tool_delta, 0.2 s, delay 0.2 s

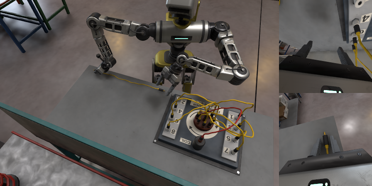R -393 1017 985, -69 67 29, 39 1 92, 30. L 91 839 645, -48 82 -31, 53 -1 -85, 84. Base. Camera 1033, -4 80 59, 100 5 0

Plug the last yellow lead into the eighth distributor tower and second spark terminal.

R501500500500500500470
